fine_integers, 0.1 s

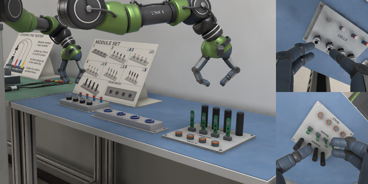R 471 -396 183, 0 0 -100, -71 71 0, 32, tips 0 -25 129, 12 24 131, -12 24 131. L 482 314 110, 0 0 -100, 42 -91 0, 29, tips 0 23 145, 12 -23 147, -12 -23 147. Base. Camera -533 -1002 388, 72 66 -20, 68 -73 2
47110,-39629,18322,-11992,29002,-30,3246,0,-2547,12904,1152,2410,13074,-1152,2409,13073,48202,31409,11037,30640,6824,-35,2883,0,2326,14525,1152,-2266,14683,-1152,-2267,14684,0,0,0

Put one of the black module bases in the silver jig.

47131,-39614,18320,-11996,29011,-30,3268,0,-2553,12897,1151,2465,13064,-1152,2465,13064,47741,32547,7559,30640,6936,-8,2930,0,2351,14531,1152,-2300,14692,-1152,-2300,14692,16,10,1
